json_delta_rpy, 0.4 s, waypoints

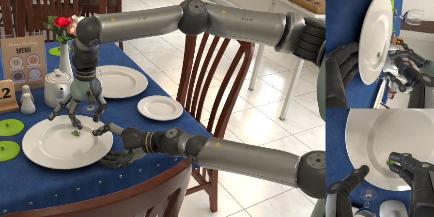R 646 -513 71, 0 1 -100, 100 -9 0, 38, tips 0 -29 145, 23 26 146, 0 26 146, -23 103 129. L 641 -400 56, 60 -72 -36, 22 -28 93, 63, tips 0 36 145, 23 -45 147, 0 -44 147, -23 -44 147. Camera 964 397 731, -46 -71 -53, -87 49 9

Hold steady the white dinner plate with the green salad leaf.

{"right": {"position": {"x": 1.1, "y": -0.9, "z": -1.2}, "rotation": {"roll": 0.4, "pitch": -0.3, "yaw": -0.3}, "thumb": {"thumb_x": 0.0, "thumb_y": 0.8, "thumb_z": -0.1}, "index": {"index_x": 0.0, "index_y": -0.4, "index_z": -0.6}, "middle": {"middle_x": 0.0, "middle_y": -0.4, "middle_z": -0.6}, "ring": {"ring_x": 0.0, "ring_y": 0.1, "ring_z": 0.3}}, "left": {"position": {"x": -0.9, "y": 1.7, "z": -11.8}, "rotation": {"roll": -0.3, "pitch": -0.3, "yaw": 0.1}, "grip": 0.48, "thumb": {"thumb_x": 0.0, "thumb_y": -7.6, "thumb_z": 0.0}, "index": {"index_x": 0.0, "index_y": -4.0, "index_z": -0.5}, "middle": {"middle_x": 0.0, "middle_y": -4.5, "middle_z": 0.3}, "ring": {"ring_x": 0.0, "ring_y": -4.5, "ring_z": -0.4}}}
